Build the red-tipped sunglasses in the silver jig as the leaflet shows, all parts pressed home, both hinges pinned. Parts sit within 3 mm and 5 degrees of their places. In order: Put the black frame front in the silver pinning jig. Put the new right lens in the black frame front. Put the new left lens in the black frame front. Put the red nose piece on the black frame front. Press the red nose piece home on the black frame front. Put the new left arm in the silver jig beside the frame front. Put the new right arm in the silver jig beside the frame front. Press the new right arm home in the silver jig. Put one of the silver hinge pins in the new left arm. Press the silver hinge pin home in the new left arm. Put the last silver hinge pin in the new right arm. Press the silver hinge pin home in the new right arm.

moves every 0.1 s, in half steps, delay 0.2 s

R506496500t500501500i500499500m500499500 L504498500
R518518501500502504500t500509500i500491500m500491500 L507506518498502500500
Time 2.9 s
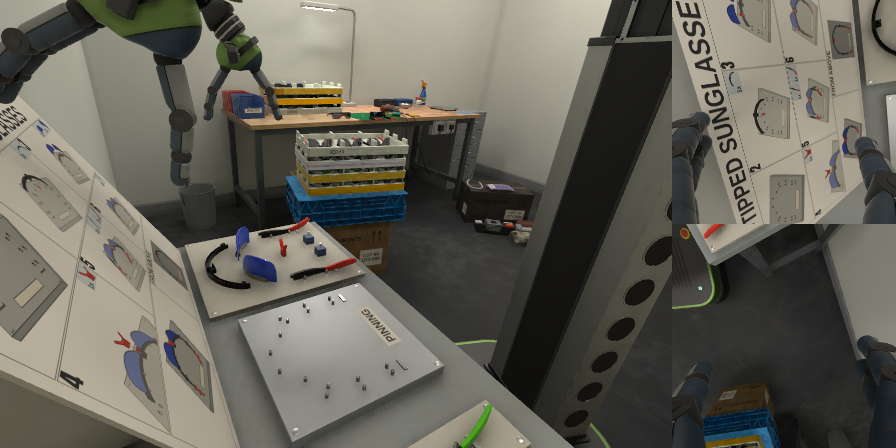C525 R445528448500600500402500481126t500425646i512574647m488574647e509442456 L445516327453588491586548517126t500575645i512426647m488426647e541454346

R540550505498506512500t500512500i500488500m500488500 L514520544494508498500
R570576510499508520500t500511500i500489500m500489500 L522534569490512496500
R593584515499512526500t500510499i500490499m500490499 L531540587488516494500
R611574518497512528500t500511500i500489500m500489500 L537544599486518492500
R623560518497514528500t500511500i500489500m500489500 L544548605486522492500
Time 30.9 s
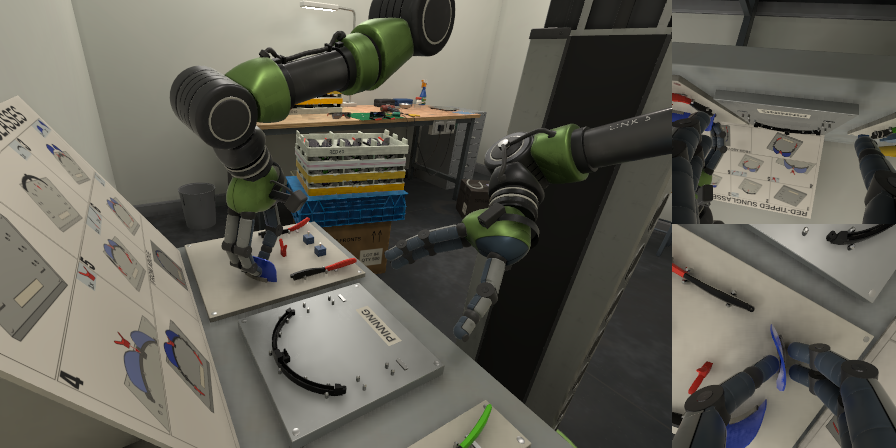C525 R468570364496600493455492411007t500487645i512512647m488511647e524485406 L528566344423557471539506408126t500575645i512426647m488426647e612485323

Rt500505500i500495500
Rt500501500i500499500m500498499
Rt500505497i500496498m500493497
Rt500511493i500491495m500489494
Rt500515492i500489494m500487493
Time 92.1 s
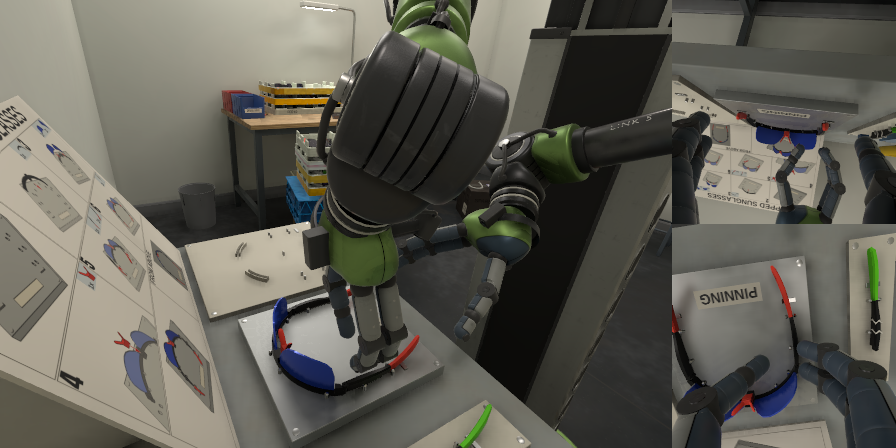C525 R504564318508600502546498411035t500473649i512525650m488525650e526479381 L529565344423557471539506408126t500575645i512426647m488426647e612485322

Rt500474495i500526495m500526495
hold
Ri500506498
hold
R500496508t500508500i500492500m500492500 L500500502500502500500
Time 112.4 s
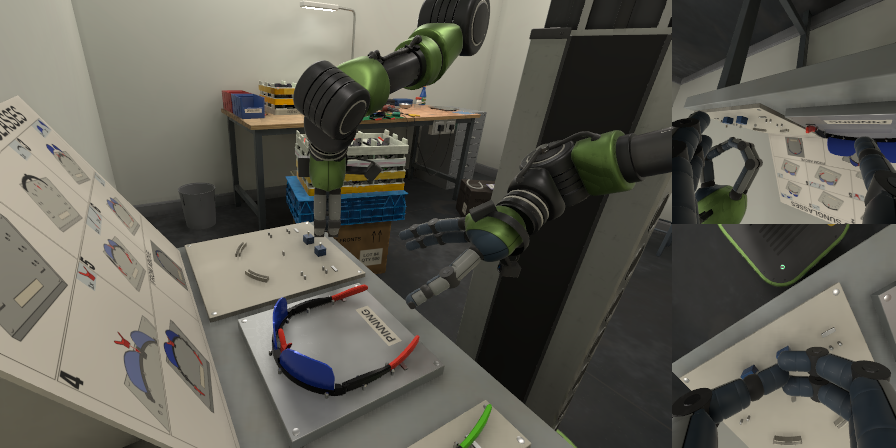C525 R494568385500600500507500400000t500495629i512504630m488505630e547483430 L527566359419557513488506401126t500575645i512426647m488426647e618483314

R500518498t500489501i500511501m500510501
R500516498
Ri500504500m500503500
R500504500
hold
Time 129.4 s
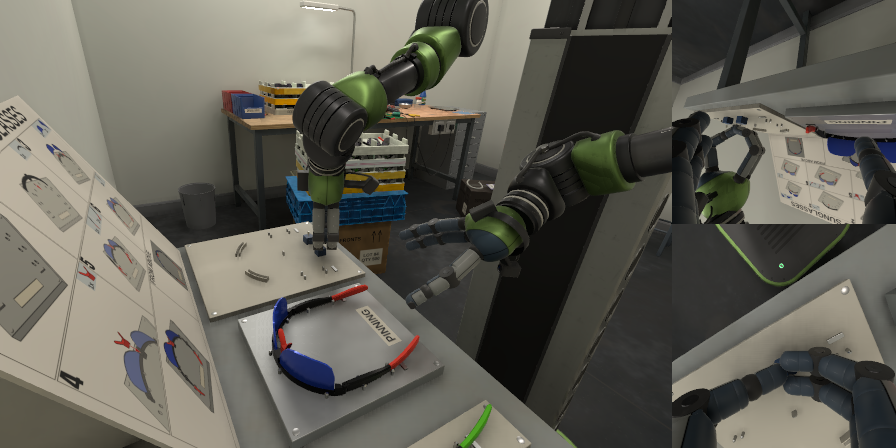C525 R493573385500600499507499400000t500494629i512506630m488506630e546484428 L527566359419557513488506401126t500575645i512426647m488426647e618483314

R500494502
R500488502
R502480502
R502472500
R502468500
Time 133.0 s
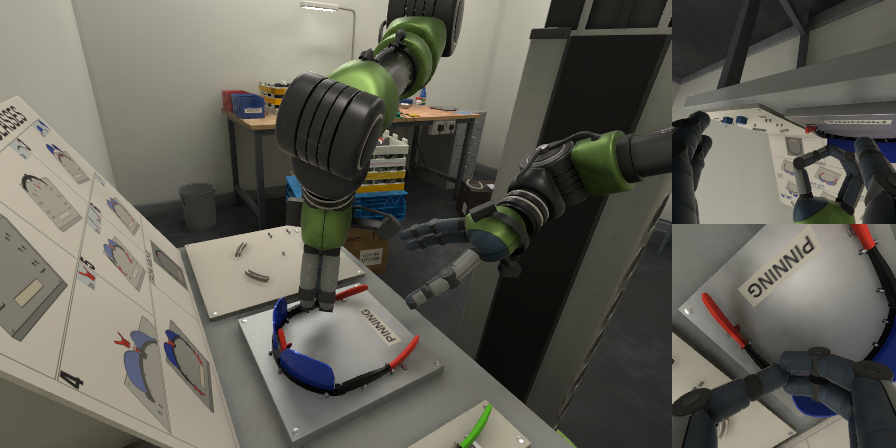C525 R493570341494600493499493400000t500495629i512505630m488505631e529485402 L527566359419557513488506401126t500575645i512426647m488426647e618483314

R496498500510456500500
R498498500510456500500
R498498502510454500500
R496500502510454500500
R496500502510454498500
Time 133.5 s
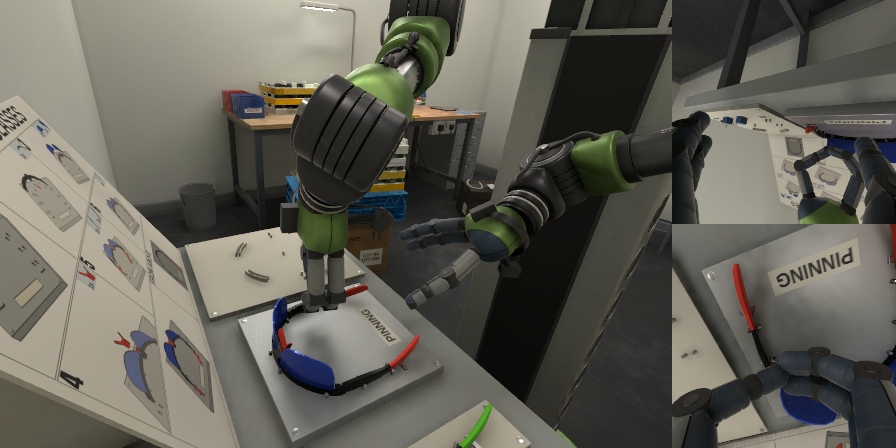C525 R492570341495600500531501405000t500495629i512505630m488505631e529484400 L527566359419557513488506401126t500575645i512426647m488426647e618483314

R496500502510454498500
R496498500510454498500
R496498502510456498500
R496498502510456496500
R496498502510456496500
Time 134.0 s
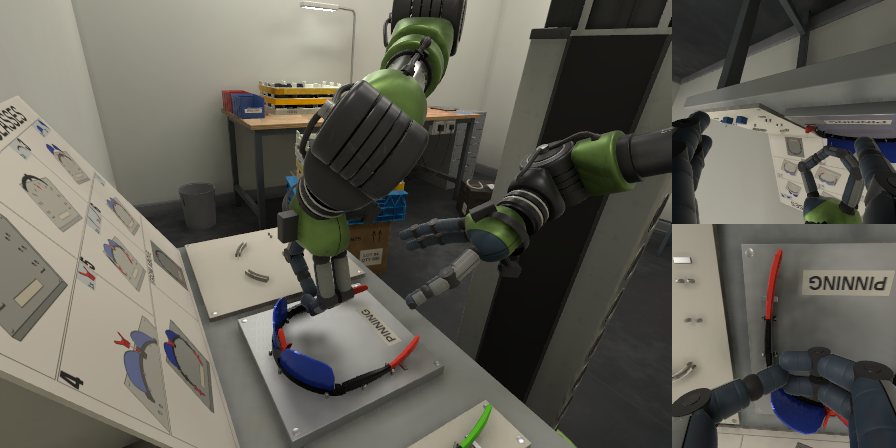C525 R491570341496600506561507421000t500495629i512505630m488505631e529484400 L527566359419557513488506401126t500575645i512426647m488426647e618483314

R496498500510454496500
R496498500510454496500
R496498500510454494500
R496498502510456492500
R496498502510456492500
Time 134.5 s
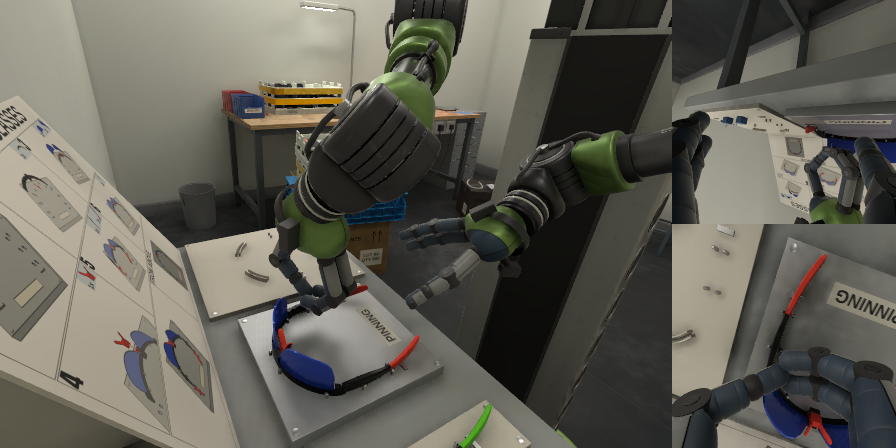C525 R490570341497599512584509446000t500495629i512505630m488505631e530485402 L527566359419557513488506401126t500575645i512426647m488426647e618483314

R496500502510456492500
R496500502508456492500
R496498500508458492500
R498498500506470494500
hold
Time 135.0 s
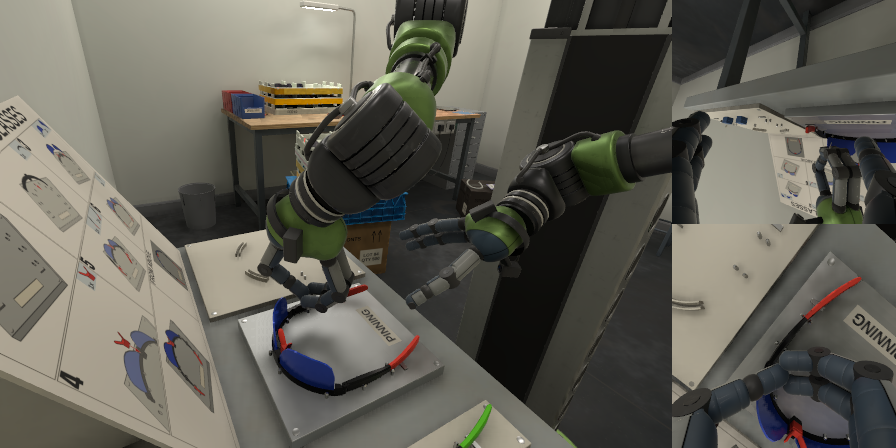C525 R489570341498598519597506476000t500495629i512505630m488505631e531485403 L527566359419557513488506401126t500575645i512426647m488426647e618483314

hold
hold
hold
R494500506504500504500
R486500510510498508500
R482500513516498509500
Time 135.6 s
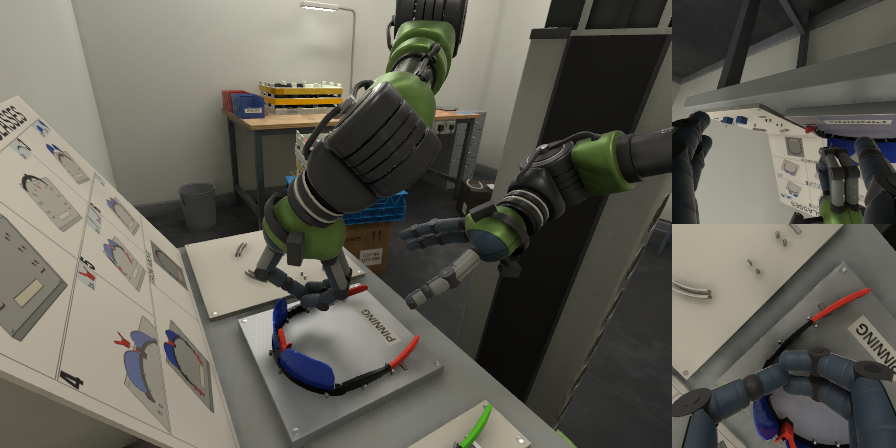C525 R489569341498598521599504486000t500495629i512505630m488505631e531485404 L527566359419557513488506401126t500575645i512426647m488426647e618483314

R482500511518498509500
R486502508
R492506506508500504500
hold
hold
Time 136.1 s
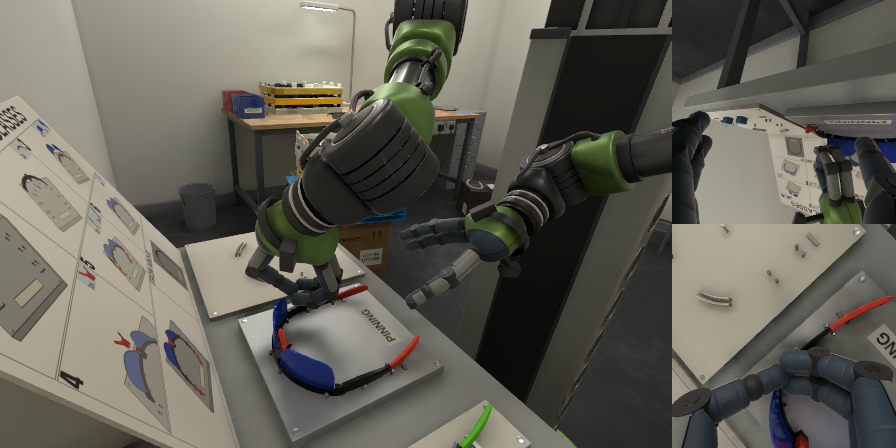C525 R485570343493595530599511488000t500495629i512505630m488505631e530484400 L527566359419557513488506401126t500575645i512426647m488426647e618483314

hold
hold
R500500500
R500502500
hold
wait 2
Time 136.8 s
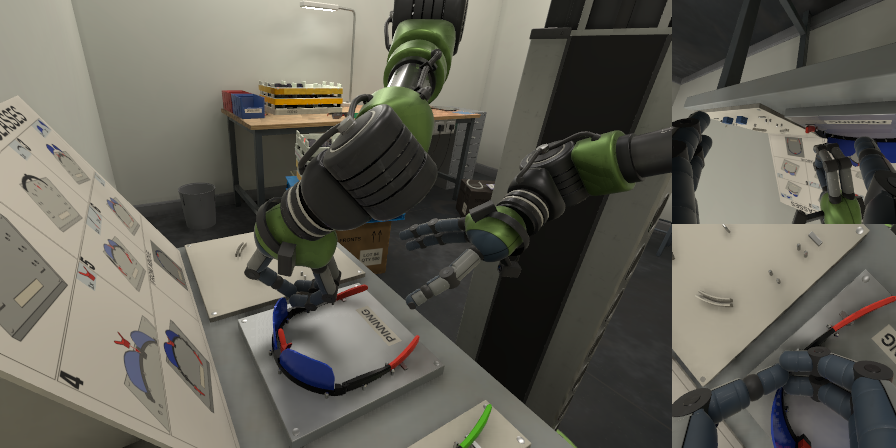C525 R485571344493595531599512488000t500495629i512505630m488505631e529484399 L527566359419557513488506401126t500575645i512426647m488426647e618483314

R502500502
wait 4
R500502502
R500504502
R500504502
R502504500
hold
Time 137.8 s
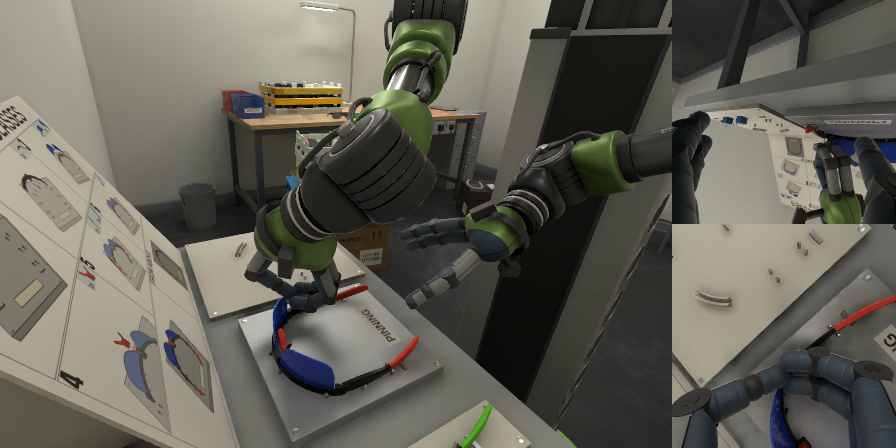C525 R485571344493595531599512488000t500495629i512505630m488505631e529484399 L527566359419557513488506401126t500575645i512426647m488426647e618483314

hold
Rt500502499m500498499
R500500502
Ri500498499
Rt500502499
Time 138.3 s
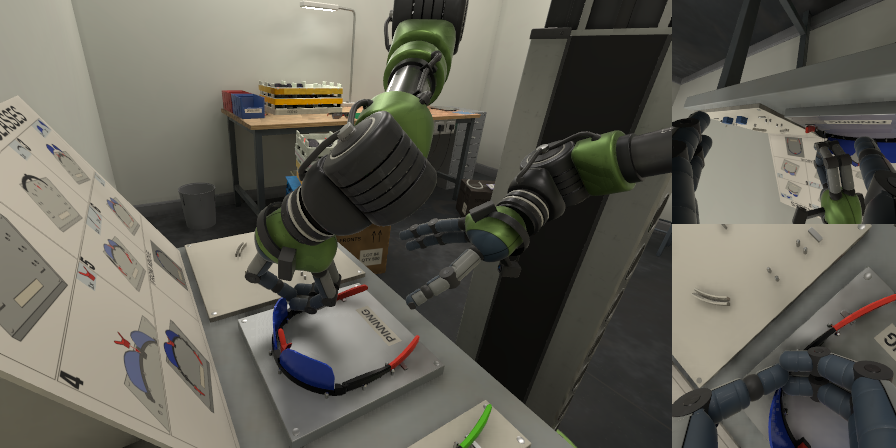C525 R485572343492595531599512488000t500495628i512505630m488505630e529484398 L527566359419557513488506401126t500575645i512426647m488426647e618483314

hold
hold
R502502502
R502504502
R502506502
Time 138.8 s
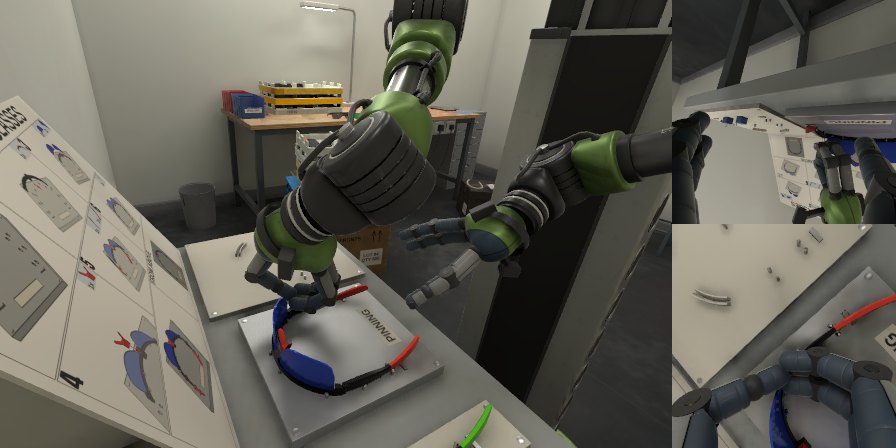C525 R485572344493595531599512488000t500495628i512505630m488505630e529484399 L527566359419557513488506401126t500575645i512426647m488426647e618483314

R500506500
R500506502m500498499
R500504500t500502499
Rt500503499i500498499m500498499
R502502500t500503498i500497499
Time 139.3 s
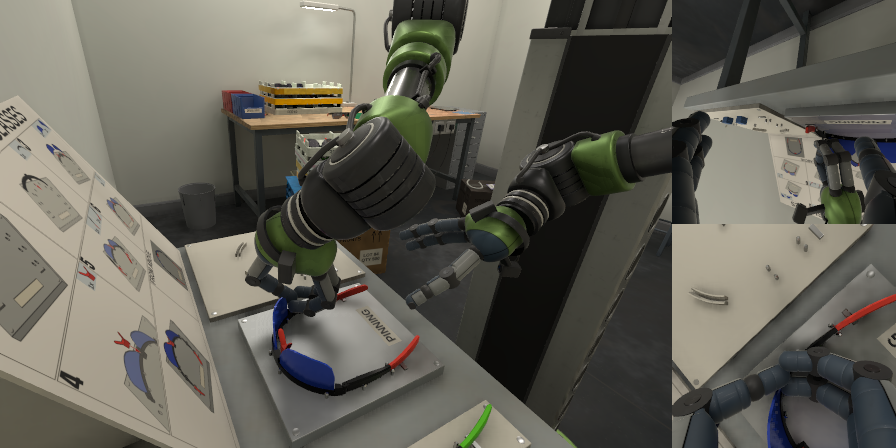C525 R485573344493595531599512488000t500496628i512505630m488504630e529484398 L527566359419557513488506401126t500575645i512426647m488426647e618483314

R502502502
hold
Ri500498499
Rt500500501i500499500m500501501
Ri500499500
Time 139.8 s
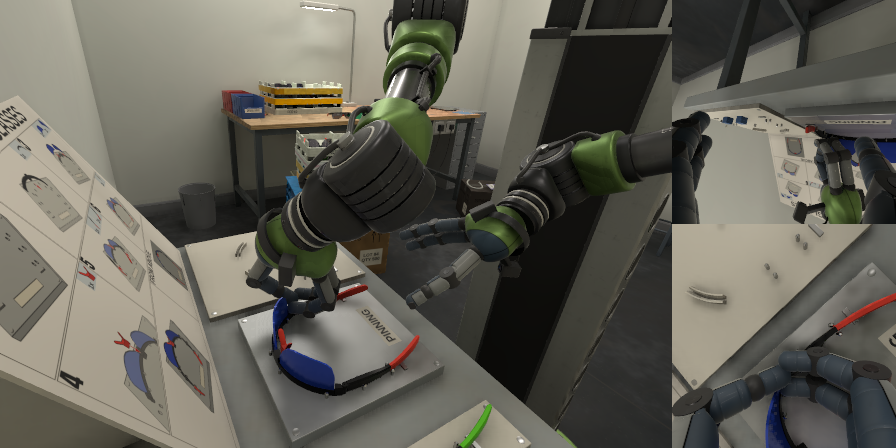C525 R485574343492595531599512488000t500497628i512504630m488502629e529484398 L527566359419557513488506401126t500575645i512426647m488426647e618483314

Rt500499500i500499500
Ri500499500
Rm500501501
hold
hold
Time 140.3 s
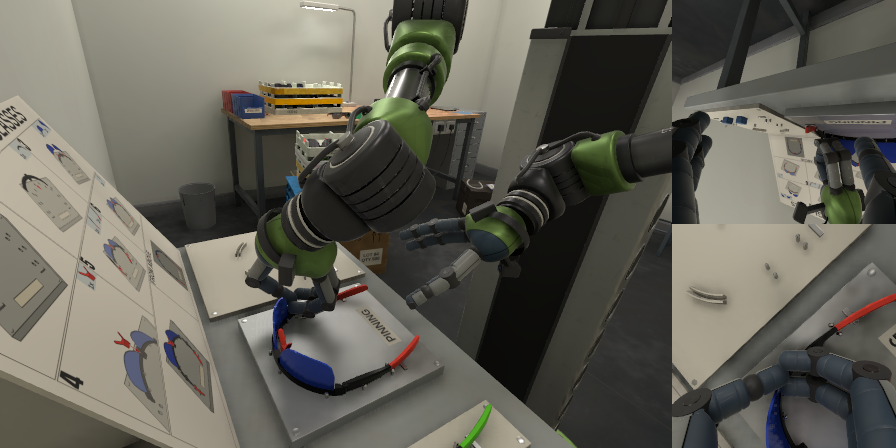C525 R485574343492595531599512488000t500495629i512505630m488503629e529484398 L527566359419557513488506401126t500575645i512426647m488426647e618483314

hold
hold
hold
hold
hold
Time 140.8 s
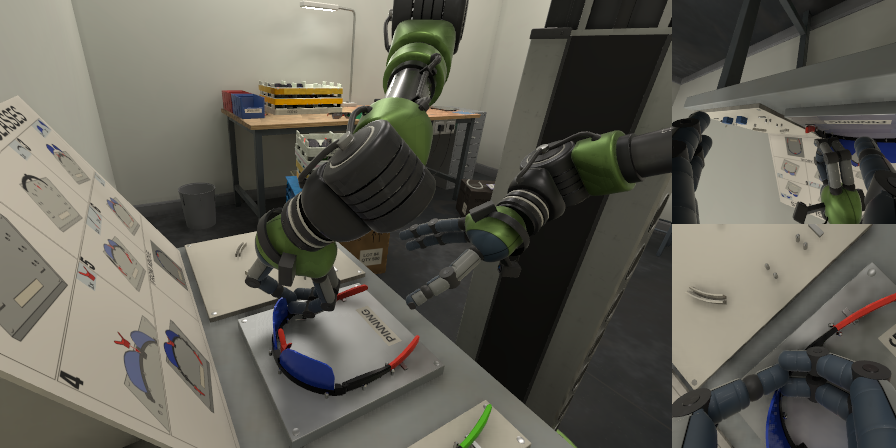C525 R485574343492595531599512488000t500495628i512504630m488503629e529484398 L527566359419557513488506401126t500575645i512426647m488426647e618483314

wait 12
Rm500502501
hold
Ri500499499
R500500502
hold
hold
R500498502
R502496502t500499500i500501500m500502501
Rt500494500i500504500m500507501
Rt500490501i500508501m500510502
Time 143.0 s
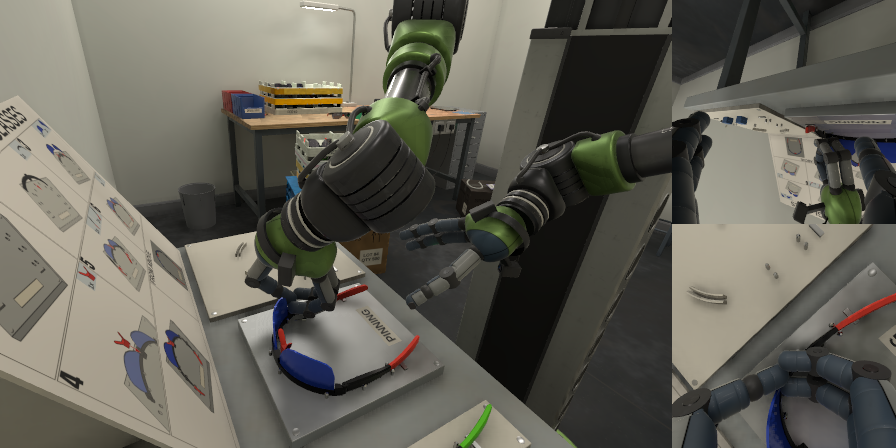C525 R485574343492595531599512488000t500495628i512504630m488503629e529484398 L527566359419557513488506401126t500575645i512426647m488426647e618483314

Rt500491501i500508501m500509501
hold
Ri500503500
R500494500
R500488502
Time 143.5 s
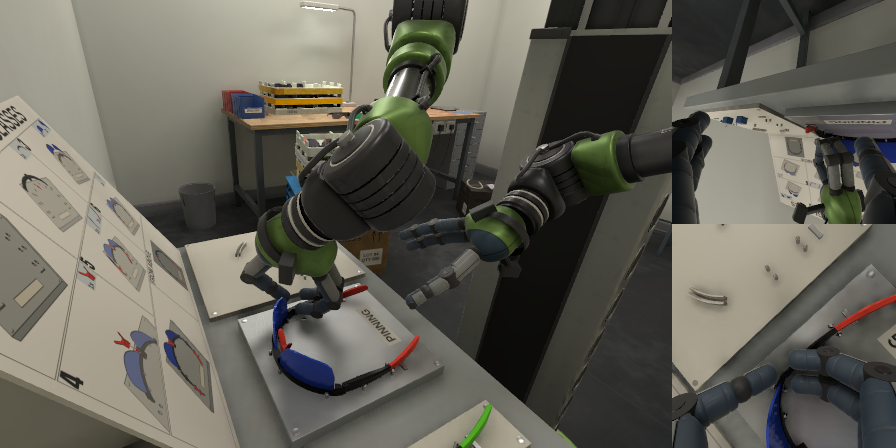C525 R485573344493595531599512488011t500485629i512512631m488513631e529484398 L527566359419557513488506401126t500575645i512426647m488426647e618483314

R500484502494500500500t500501500m500499500
R502484504486500496500
R502486504476500495500
R502490506466500491500
R502494506462500491500
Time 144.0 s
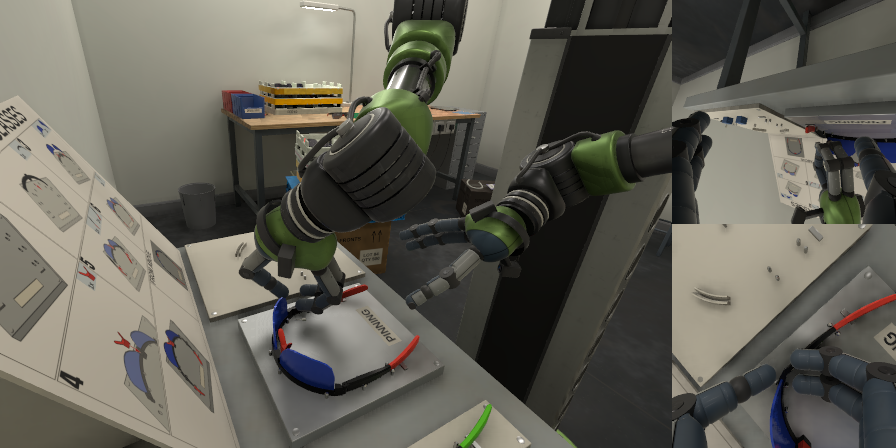C525 R485571343493596529599511488011t500485629i512513631m488514631e530484400 L527566359419557513488506401126t500575645i512426647m488426647e618483314

R502496506460500489500
R502496504466500493500
hold
hold
hold
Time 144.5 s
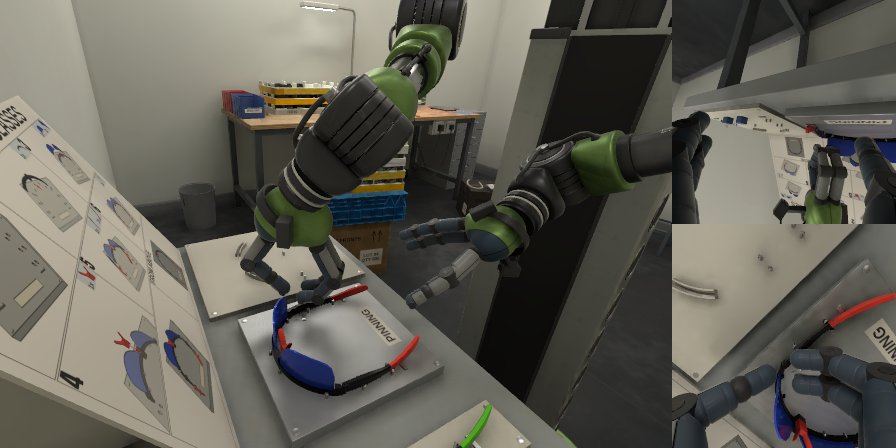C525 R485570344499600506599502486011t500485629i512514631m488513631e534486414 L527566359419557513488506401126t500575645i512426647m488426647e618483314

hold
R502486502t500495500i500505500m500505500
R502472500500502498500t500487500i500513500m500514500
R504462498500508496500t500479504i500521504m500521504
R506464492498516494500t500478513i500521513m500522513
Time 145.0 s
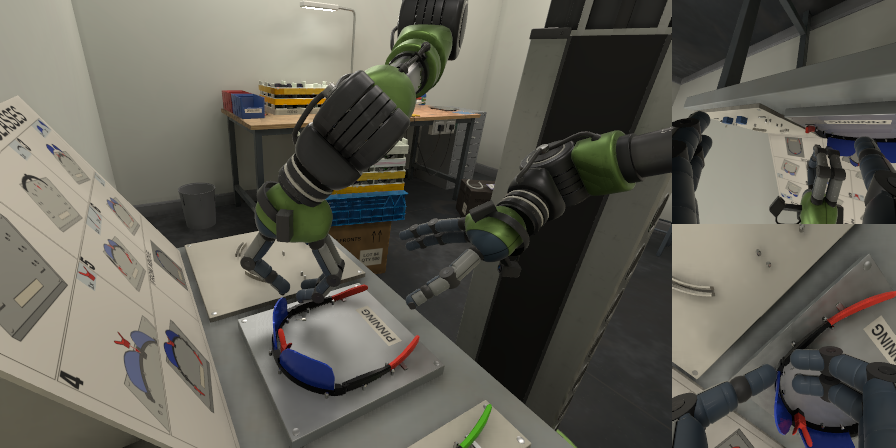C525 R485570343500600500599500486011t500485629i512514631m488513631e535486416 L527566359419557513488506401126t500575645i512426647m488426647e618483314

R512474486498526490500t500486512
R515484479498536486500t500493508
R517492475497542484500t500495504i500505504m500504504
R517494475499544482500m500503502
R517496475499544482500
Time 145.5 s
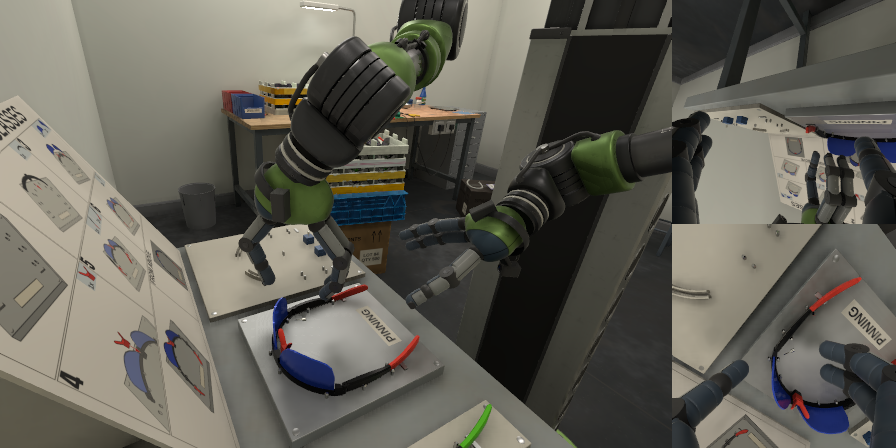C525 R487564342504600498597496476062t500460641i512539643m488540643e534486415 L527566359419557513488506401126t500575645i512426647m488426647e618483314

R517494475501544482500
R517496475501544482500
R517496477503544480500
R517496477503544480500
R517498477505542480500
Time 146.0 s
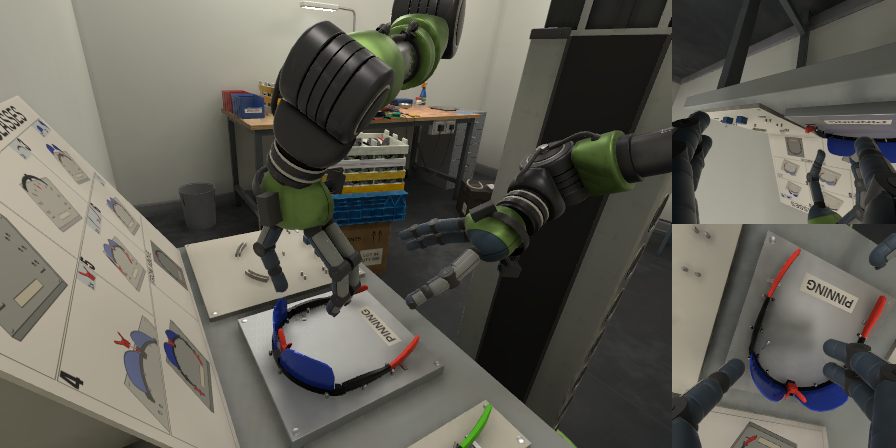C525 R491562336516599494581483444070t500455644i512543646m488543645e530485406 L527566359419557513488506401126t500575645i512426647m488426647e618483314

R515504481505536484500
R512510488504530486500
R506516498
R502520504
R500522508
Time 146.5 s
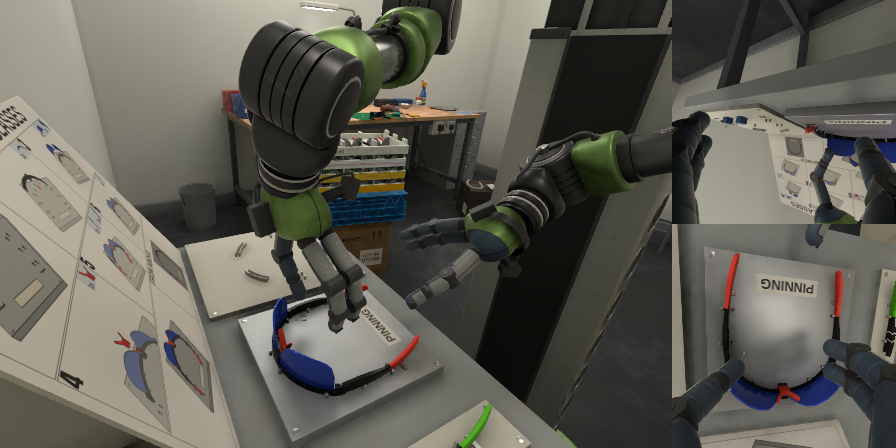C525 R494563331527596491559476423070t500455644i512543646m488543645e526484398 L527566359419557513488506401126t500575645i512426647m488426647e618483314

R500522508
R500518506500500500500
R500516506
R500512504
R500510502
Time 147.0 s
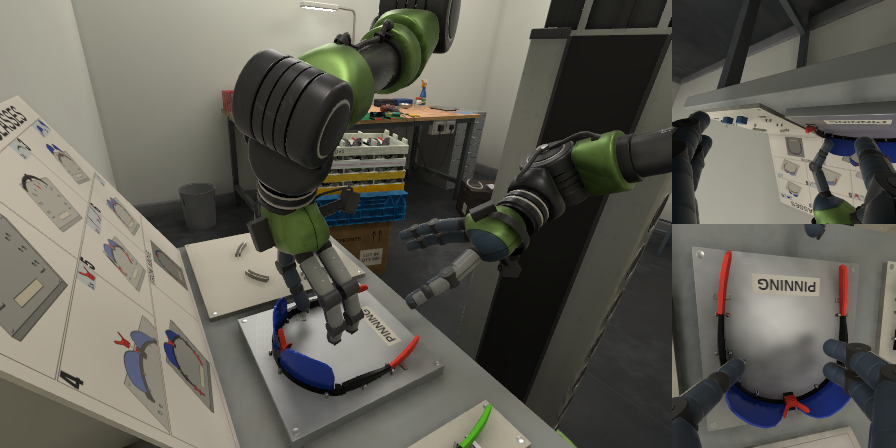C525 R494568332528595490556475421070t500455644i512543646m488543645e525484397 L527566359419557513488506401126t500575645i512426647m488426647e618483314

R502508500
R502508500
R502504498
R502502494
R502500492
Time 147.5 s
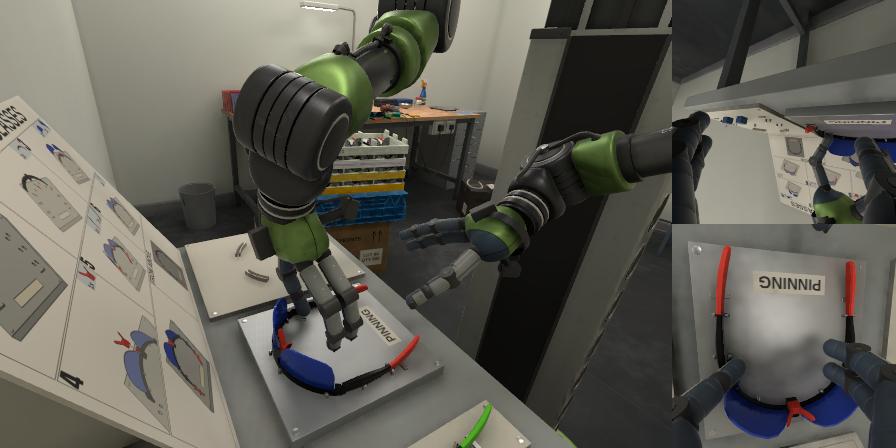C525 R494570332528595490556475421069t500457644i512543646m488543645e525483396 L527566359419557513488506401126t500575645i512426647m488426647e618483314

R502500490
R504500492500500500500
R504500490
R504500490
R502500490
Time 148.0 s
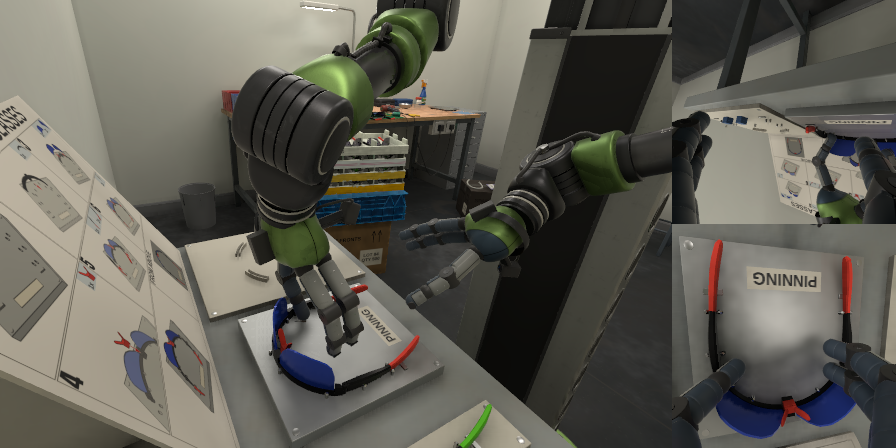C525 R495570330528595490556476421070t500456644i512543646m488543645e524483395 L527566359419557513488506401126t500575645i512426647m488426647e618483314

R502502490
R504502490
R504502490
R504502488
R504502490t500502501
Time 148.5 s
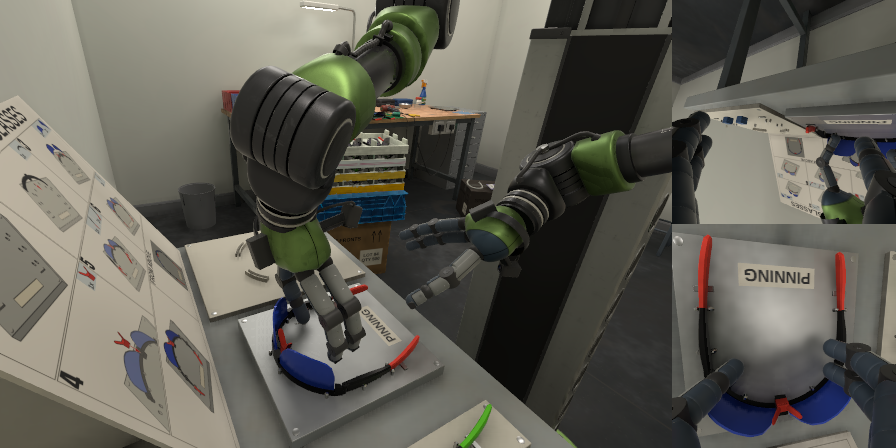C525 R495570328528596491556476420072t500454644i512543646m488543645e524482392 L527566359419557513488506401126t500575645i512426647m488426647e617483314

R504502488t500503501
R504500490
R502500490t500505500
R502496494
R502492498
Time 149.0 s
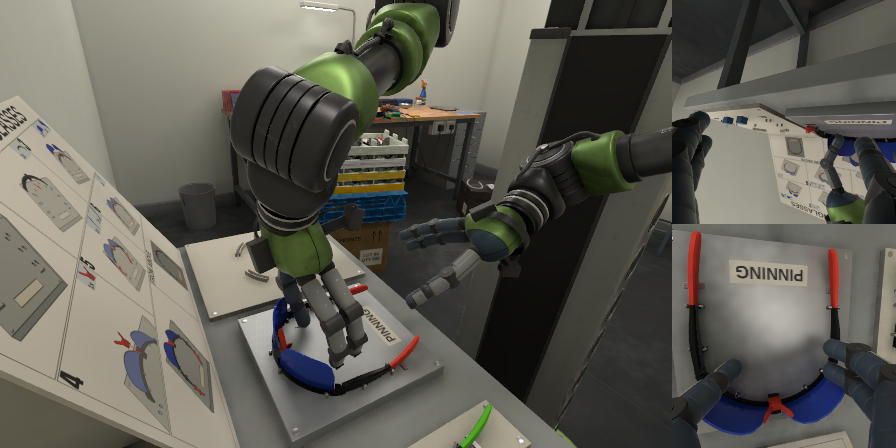C525 R495570326528596491556477420072t500454644i512543646m488543645e523482391 L527566359419557513488506401126t500575645i512426647m488426647e617483314

R502486502t500502500
R502482504t500499500
R500476504
R500474502t500498500
R500480502
